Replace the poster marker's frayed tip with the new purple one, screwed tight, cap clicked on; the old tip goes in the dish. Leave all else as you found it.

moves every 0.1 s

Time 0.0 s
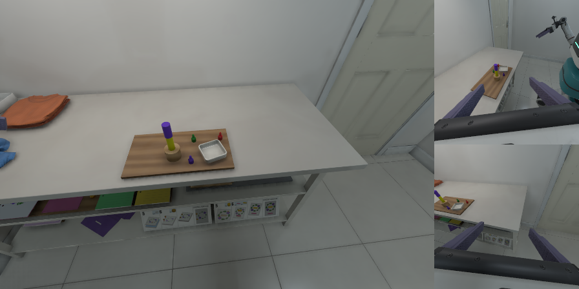C545 R630563308467558575594518527128e627575209 L411548304580546538549486414128e369563220

R500500500500500500460 L500500500500500500460
R493502508501498500460 L508508509507503499460
R483505519502494500460 L520519522517507496460
R473508529503491500500 L527523533520508493500
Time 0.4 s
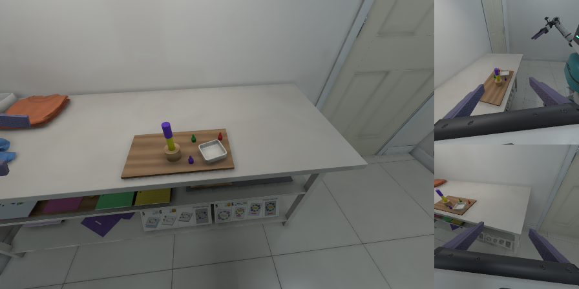C544 R625565314463557573593518534120e628574210 L417554310585536539542499409118e370567220

R467509534504491501500 L529519538517507492500
R463511535504491501460 L530513541511505492460
R461512535504491501475 L531509542506504492476
R462511532504492501500 L532505539501503494500
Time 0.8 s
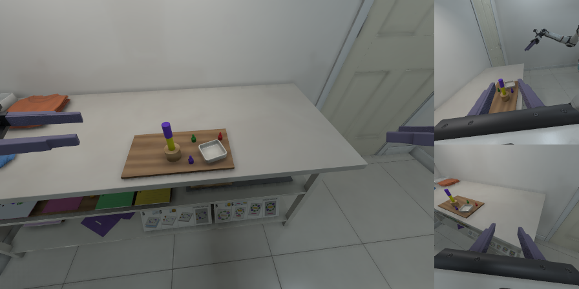C545 R611569328453553570587517546063e630571217 L430559325591521535535507406064e370568230

R464510527504494500500 L530502535498502497500
R465510524503494500500 L529500532495502499500
R464510523503494501500 L531499531492501501500e512507543
R462510523503494501500 L533498531490500503500e519512547
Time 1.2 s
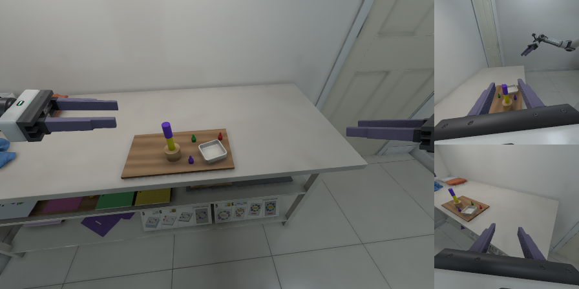C545 R593574341445550567582515556063e631569225 L446560341593522529530498405064e373566248

R457511522503494501500e491512526 L535498531487498508500e517498548
R454512522503494501500e486517529 L535498530484495513500
R451512520503494501500e483518529 L527500525483490517500
R450511518503494500500e481517528 L517502519485486518500
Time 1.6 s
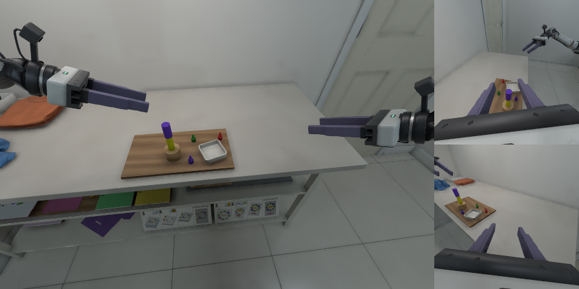C545 R572580351439547563576513564063e626575237 L459560352583548529541484410064e380562268

R448510515503494500500 L507505511489482518500
R447510513503494501500 L499508505492479517500
R447509509503494501500 L496510497496479515500
R446509507503494501500 L496512489499481513500
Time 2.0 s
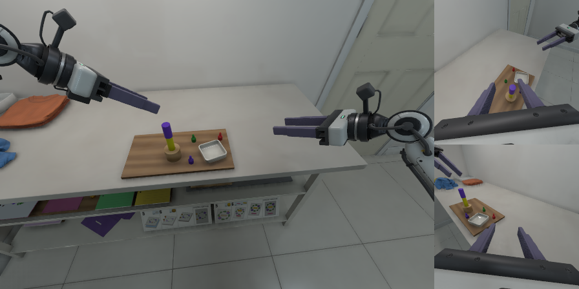C545 R549584356433545559569510571063e617581249 L460564353557569544569489428064e380553272

R446508505502493500500 L499515478502483511500
R446508502502493500500 L504518469504486508500
R446507499503494501500 L504513476503492504500
R446506496503494501500 L502504491
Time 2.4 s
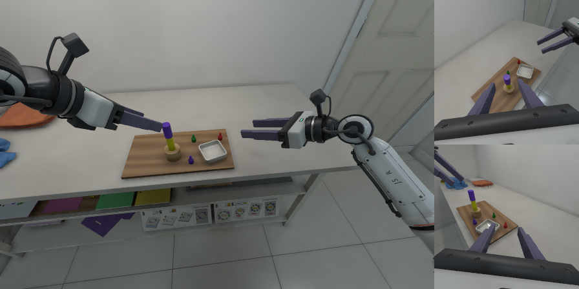C544 R525588358427542553562508578063e607587258 L460570343541572556581500441064e376552267

R447506494502493500500e473512514
R447505492503493500500
R447504488503493500500
R448503486503492501500
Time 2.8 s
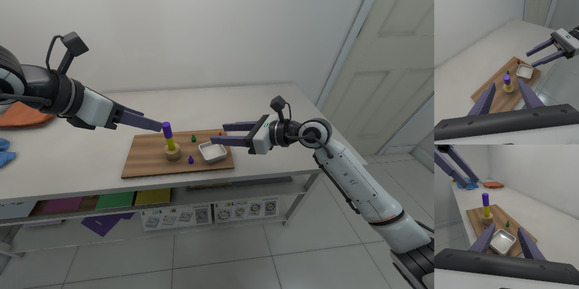C545 R501589354421540547553504585063e595591264 L460569343542572556580500440064e376552267

R450502484503492501500
R453501483503492500500
R459501483502493500500
R466501485502494500500
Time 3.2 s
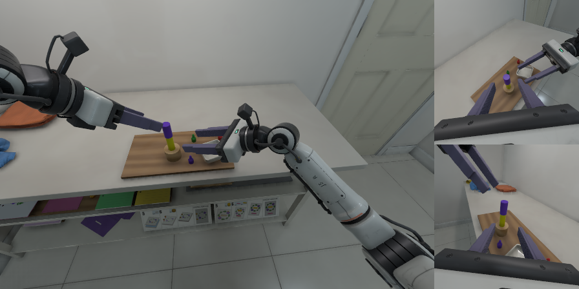C545 R482590347416538539543501591063e585593268 L460569343542572556580500440064e376552267

R480500490502496500500
R493499496
hold
hold
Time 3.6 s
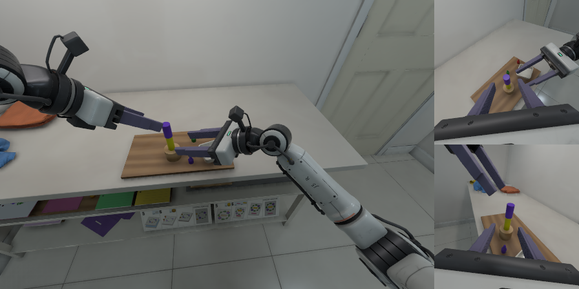C545 R478590345415538538540499592063e583593269 L460569343542572556580500440064e376552267

R490506505 L505511507500500501500
R480512510499500501483 L510521514500500501483
R474514513 L513525518
R474513512500500500500 L513524518
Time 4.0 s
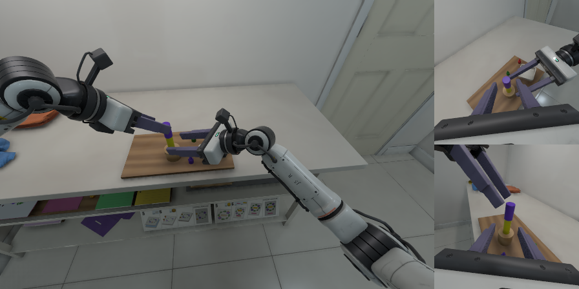C545 R469594350415537537540501592063e576593271 L465578349541572555580500440046e379556270

R478511509 L511521515
R484508507 L508515511
R491504503 L504507506
R497501501
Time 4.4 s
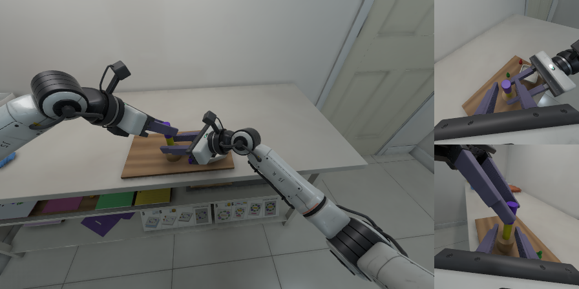C545 R463597352415537537540500592046e570592273 L468584353541572556580500440047e383560273

hold
R500500500500500500460 L500500500500500500460
R500500500500500500460 L500500500500500500460
R501500500500500500474 L500500500500500500460
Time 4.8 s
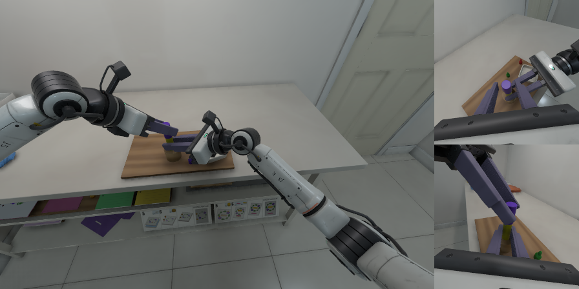C545 R463597352415537537540500592021e570592274 L468584353541572556580500440047e383560274

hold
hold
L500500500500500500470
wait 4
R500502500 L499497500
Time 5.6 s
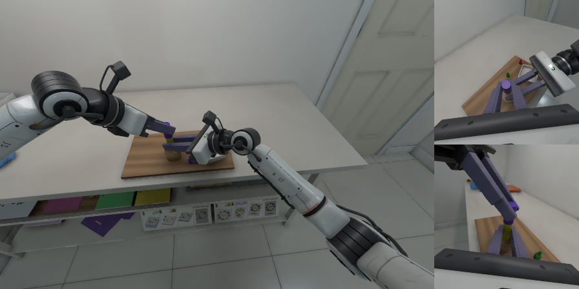C545 R463597352415537537540500592021e570592273 L468584353541572555580500440024e383560274

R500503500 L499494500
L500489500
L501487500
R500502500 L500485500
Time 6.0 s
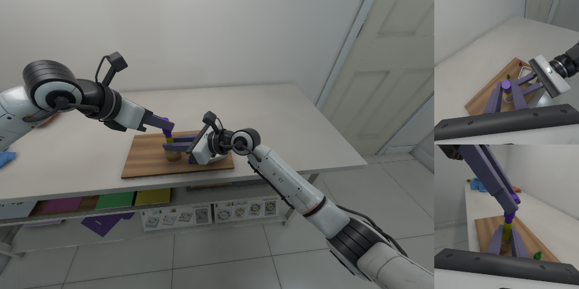C545 R463597353415537537540500592021e570592273 L468579353541572556580500440024e383558275

R500501500 L500483500
L500484500
L501487500
L501492500
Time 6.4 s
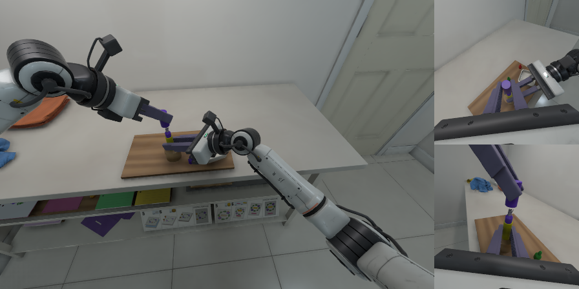C545 R463597353415537537540500592021e570592274 L468573353541572556580500440024e384556277

hold
hold
hold
L491501506
L481502513
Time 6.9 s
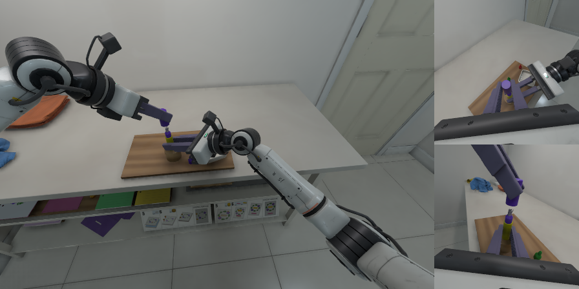C545 R463597353415537537540500592021e570592273 L467572354541572556580500440023e384556277

L473504518500500500500
L468509521
L469519520
L473528518
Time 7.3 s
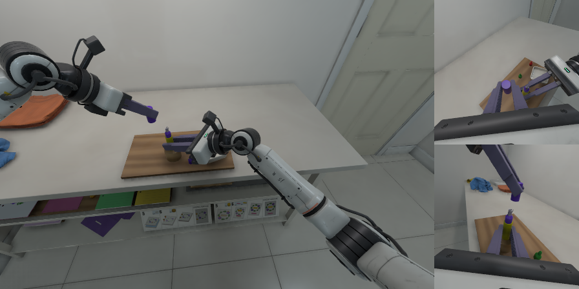C545 R463597353415537537540500592021e570592273 L456575362541572555580500440023e381556273

L481533512
L490536506
L495535503
L498532501
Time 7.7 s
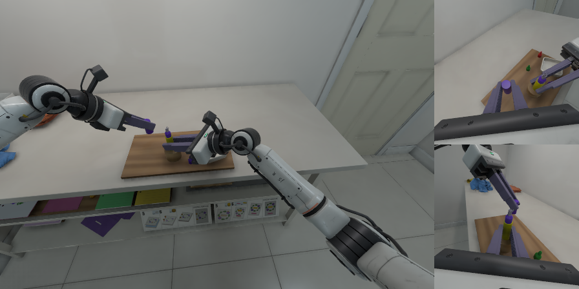C545 R463597353415537537540500592021e570592273 L449592367541572556580500440024e380560269

L500528500
L500524499
L500520500
L500517500
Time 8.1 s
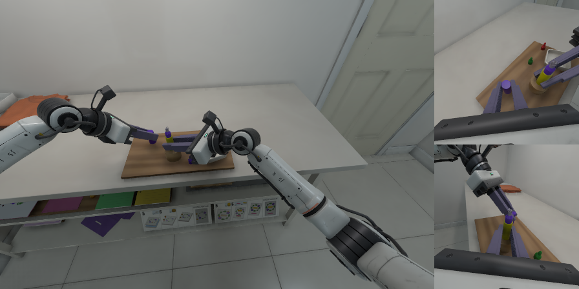C545 R463597353415537537540500592020e570592273 L448602367541572556580500440023e380564267

L500514500
L500510500500500500521
L500505500
hold
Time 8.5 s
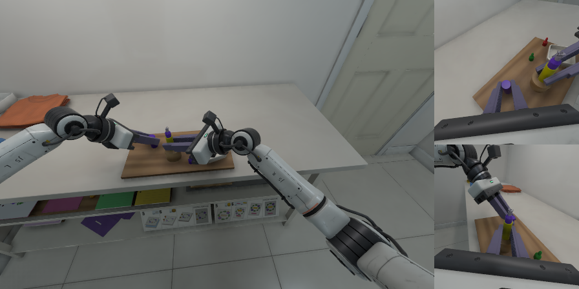C545 R463597353415537537540500592020e570592273 L448607367541572556580500440023e380565266

hold
hold
hold
hold
hold
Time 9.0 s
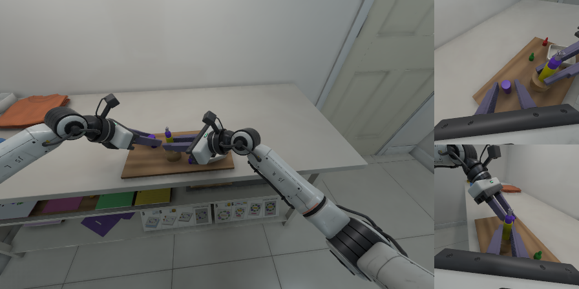C545 R463597353415537537540500592020e570592273 L448607367541572556580500440044e380565266

L500489500498500501500
L500478499496500503500
L499471499492500506500
L499469498488500508500
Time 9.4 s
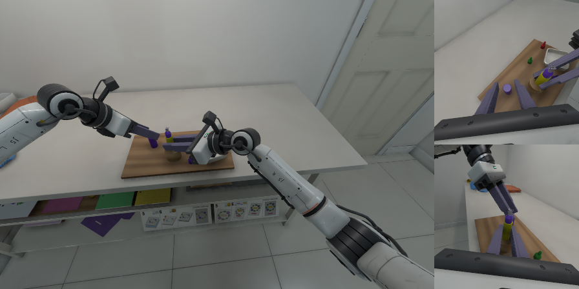C544 R463597353415537537540500592020e570592274 L448597366536579549580500440044e382562271

L499468496486500509500
L501468494486500510492
L505469493486500510500
L511471491486500510500
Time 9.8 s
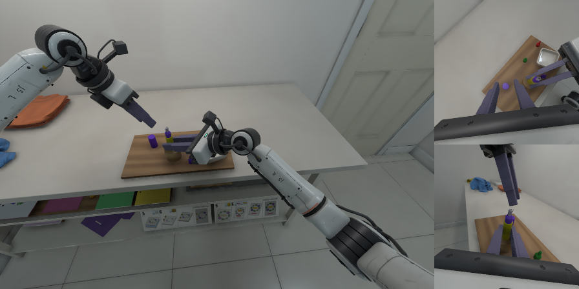C545 R463597353415537537540500592020e570592274 L450583363523592531580500440036e391552285

L517477487486500510500
L522482483486500510500e531472526
L525489482486500511500e531470522
L527494482487500510500e531470519
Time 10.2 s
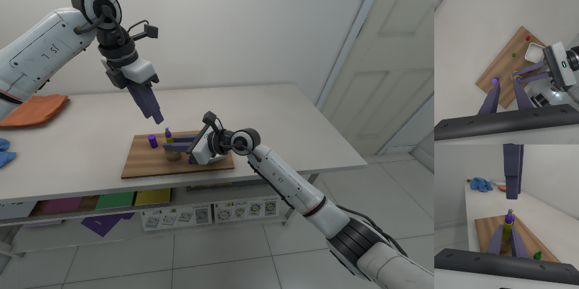C544 R463597353415537537540500592020e570592274 L460577356508599511580500440036e406540297

Re501500500 L525499484489499508500e528476514
L519500487491499507500e523481509
L510501492
L503501498498501501500
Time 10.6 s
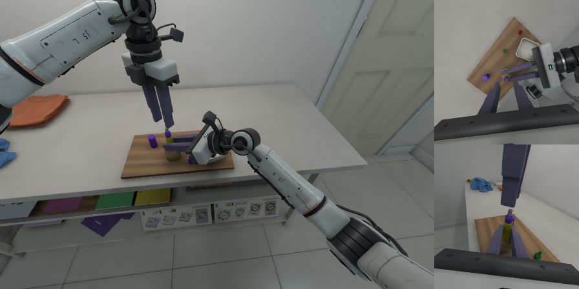C545 R463597352415537537540500592020e570592274 L466576351499600500581501441036e415532301

L500501500
hold
L501502501501500499496
L501512502e495500498
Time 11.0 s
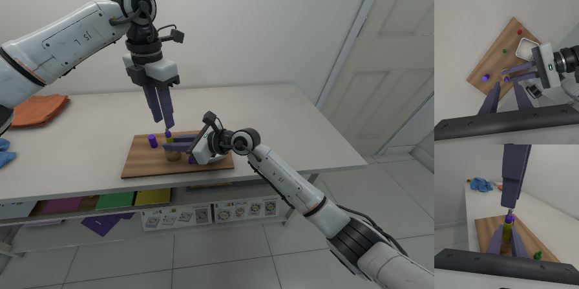C545 R463597353415537537540500592020e570592274 L467577351500600500580501440036e416532301

L501523502500500499500e496502499
Re497502498 L501524502
L501520502
L501511501
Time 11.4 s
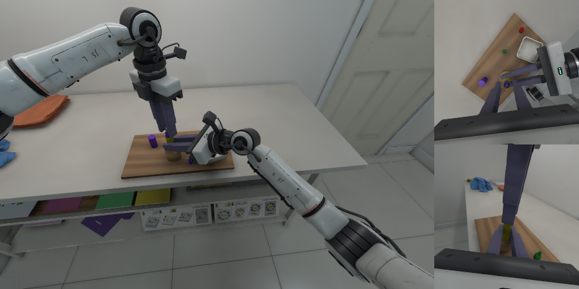C545 R463597353415537537540500592020e569593273 L467587352500600500580500440032e414534301

hold
hold
L500500501500500499467
hold
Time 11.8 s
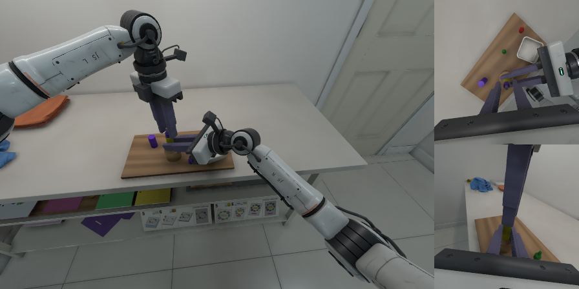C545 R463597353415537537540500592020e569593273 L467587352501600500580499440032e414535301

L500500500500500500500
hold
hold
hold
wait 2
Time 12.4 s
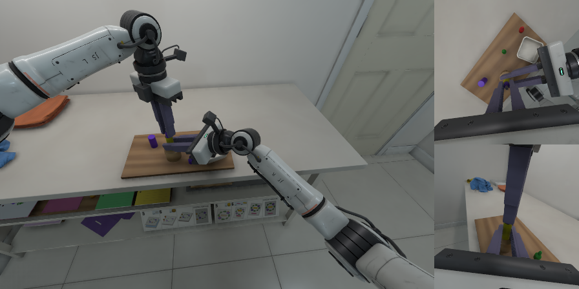C545 R463597353415537537540500592020e569593273 L467587352501600500580500440017e414535300

L500500500500480500500
L500500500500460500500
L500499500500453500500
L501499500500453500500
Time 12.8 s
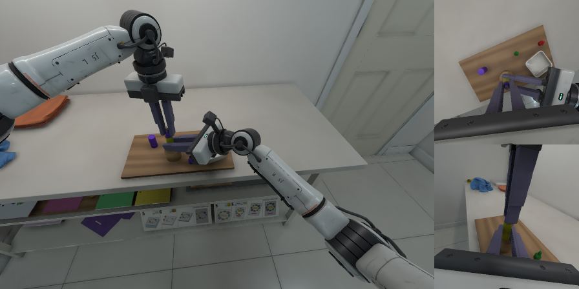C545 R463597352415537537540500592020e569593273 L467587352500600501600500494017e414535300

L501499500499453500500
L501499499499453499500
L501499499500453499500
L502499500500453499500
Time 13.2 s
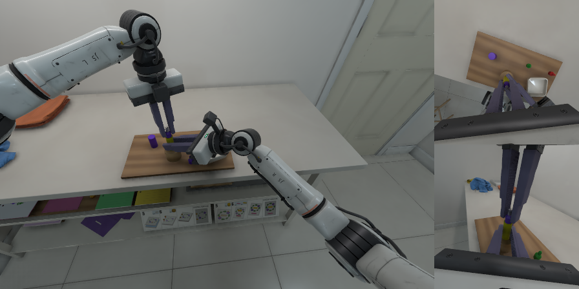C545 R463597352415537537540500592020e569593273 L467587352500600501579500561017e414535300

L502498500500453499500
L502498500500453499500
L502498500500453499500
L503498500500453499500
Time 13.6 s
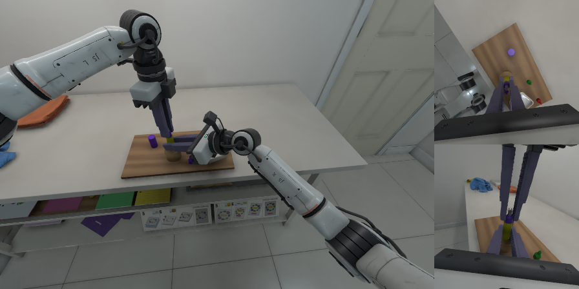C545 R463597353415537537540500592020e569593273 L467587352500600500518500598017e414536300

L503498501500453499500
L503498501500456499500
R499501499 L502498501500473499500
hold
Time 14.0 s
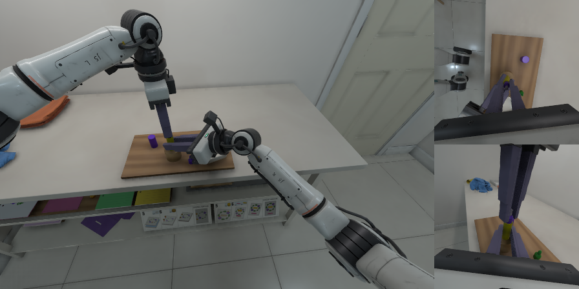C545 R463597353415537537540501592020e569593273 L467587351499600500468500595017e415536301

hold
L502498501501500499500
hold
hold
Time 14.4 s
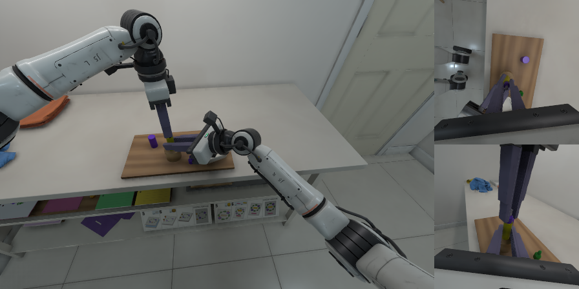C545 R463597353415537537540501592020e569593273 L467587351499600500467500594017e414537301

L502498502500501499510
hold
hold
hold
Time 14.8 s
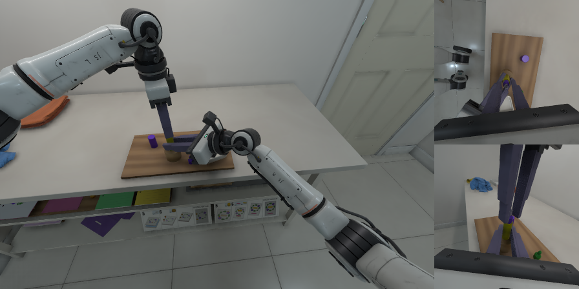C545 R463597353415537537540500592020e569593273 L467586352500600500468500595027e415536301

L500500500501504499500
L500500500501522499500
L499501500500541500500
L500501500500550501500
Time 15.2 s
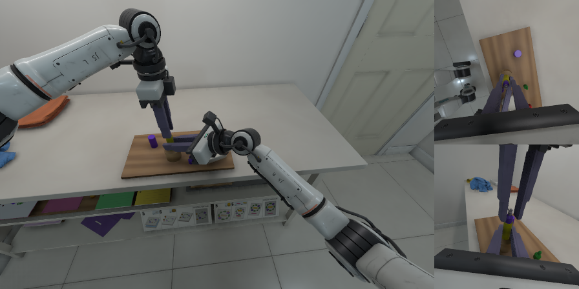C545 R463597353415537537540500592020e569593273 L467587352501600500510500600027e414536301

L501500500500551500500
L500500500500551500500
L499500500501551500500
L499500500501551500500
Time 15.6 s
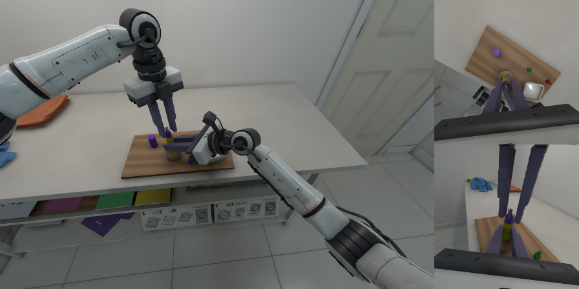C545 R463597353415537537540500592020e569593273 L467587352501600501577499563027e414536300

L500500500500552500500
L500501500500552501500
L500501500501551500500
L500500500501551500500
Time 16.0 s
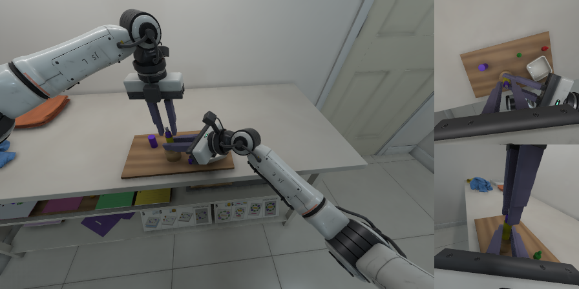C545 R463597353415537537540500592020e569593273 L467587352501600501599499489027e414535300

L500500500500551500500
L501500501500551500500
L500500501500551500500
L500500500500552500500
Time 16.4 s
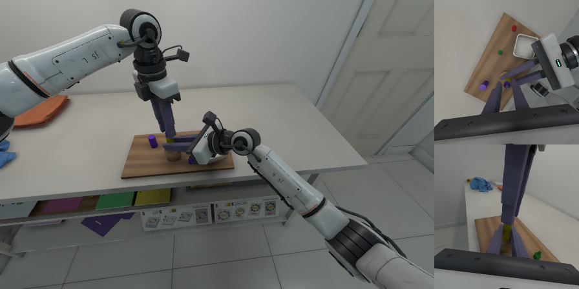C545 R463597353415537537540500592020e569593273 L467587352501600500563500422027e414535301

L500500500500552500500
L500500500501551500500
L500500500501551500500
L500501500500551500500
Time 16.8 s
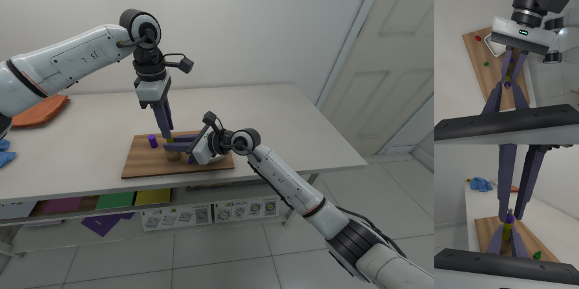C545 R463597353415537537540500592020e569593273 L467587352501600501489501401027e414534300

L500501500500551500500
L500500500500551500500
L499500500500551501500
L500500500500551501500
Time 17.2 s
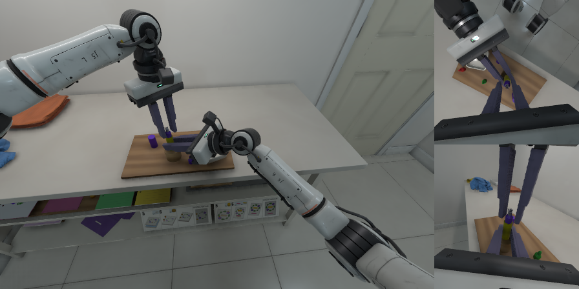C545 R463597353415537537540500592020e569593273 L467587352500600500422500438027e414534300

L500500500500552500500
L500500500500552500500
L500501500501551500500
L500501500501551500500
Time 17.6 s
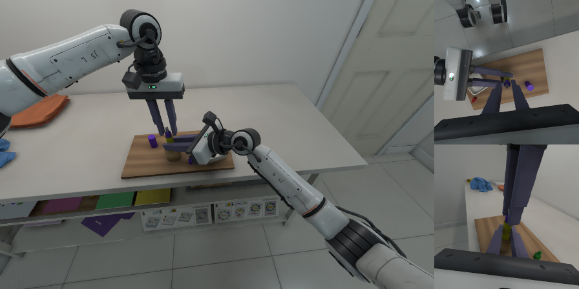C545 R463597353415537537540500592020e569593273 L467587352501600501401501512027e414534300

L499501500500548500500
L500500500500529500500
L500500500500510501500
hold
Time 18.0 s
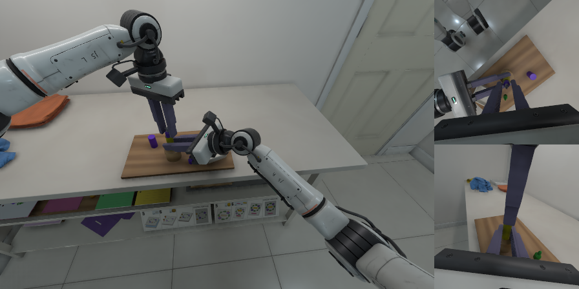C545 R463597353415537537540500592020e569593273 L467587352500600500412500547027e414533300

L500500500500500500473
hold
hold
hold
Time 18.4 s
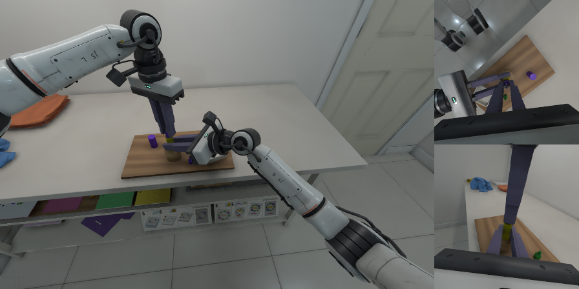C545 R463597353415537537540500592020e569593273 L467587352501600500412500547017e414533300

hold
hold
L500500500500496500500
L500500500500478500500
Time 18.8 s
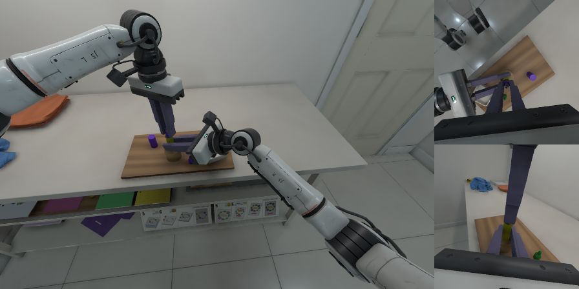C545 R463597353415537537540500592020e569593273 L467587352501600500410500545017e414533300

L500500500500459500500
L500500500500450500500
L501500500500449499500
L501500500499449499500
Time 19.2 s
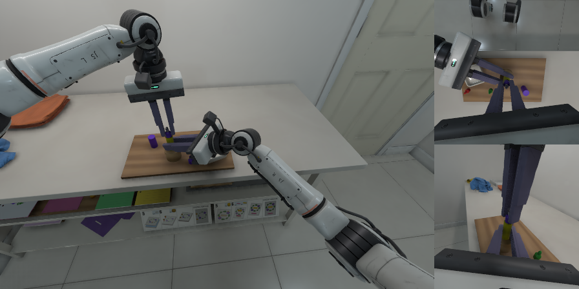C545 R463597353415537537540500592020e569593273 L467587352500600501406500467017e413534300

L501500500499449499500
L501499500500449499500
L501499500500449499500
L502499500500448499500
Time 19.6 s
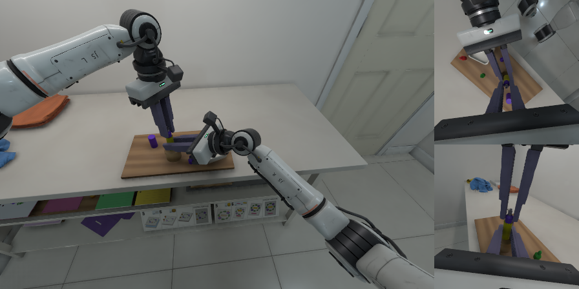C545 R463597353415537537540500592020e569593273 L467587352500600500448500415017e414534300

L502499501500448499500
L502499501500449499500
L502499501500449499500
L502499501501449499500
